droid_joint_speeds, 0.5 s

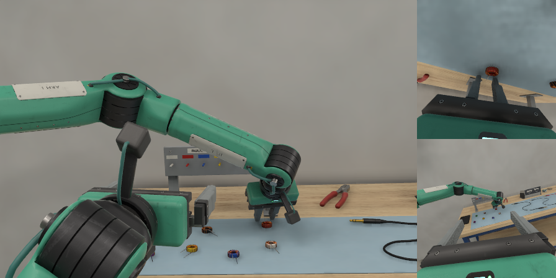R joints 39 28 -26 113 -81 56 -32, 556 -26 280, 13 99 -7, 99 -13 -3, 110. L joints 90 40 -121 53 -108 85 -57, 696 598 18, -16 63 -76, -97 -25 0, 26. Torso joints 627. Camera 666 -657 485, -8 97 -21, 100 7 -4

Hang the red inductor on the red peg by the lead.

[0.00, 0.00, 0.00, 0.00, 0.00, 0.00, 0.00, 0.00, 0.01, 0.01, 0.00, 0.02, 0.00, 0.01, 0.01, 0.76, 0.000]
